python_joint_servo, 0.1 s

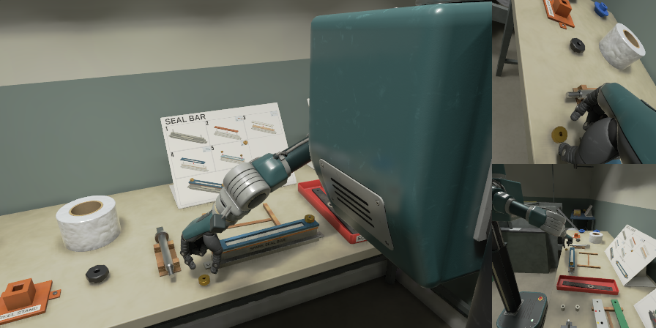R joints 71 6 -110 98 33 -50 64, 399 214 47, -2 1 -100, 60 80 0, 22, tips 15 21 124, 15 72 125, 6 43 74, -10 40 66, -21 39 60. Torso joints 763. Camera -214 289 526, 89 -27 -37, -31 -95 -5
arm.servo_j([1.243, 0.104, -1.919, 1.719, 0.579, -0.867, 1.115])
arm.gripper.move(0.022)
arm.move_thumb(0.015, 0.021, 0.124)
arm.move_index(0.015, 0.072, 0.125)
arm.move_middle(0.006, 0.043, 0.074)
arm.move_ring(-0.010, 0.040, 0.066)
arm.move_little(-0.021, 0.039, 0.060)
torso.move(0.763)

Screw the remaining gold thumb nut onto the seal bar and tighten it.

arm.servo_j([1.237, 0.103, -1.920, 1.713, 0.574, -0.864, 1.115])
arm.gripper.move(0.021)
arm.move_index(0.015, 0.073, 0.125)
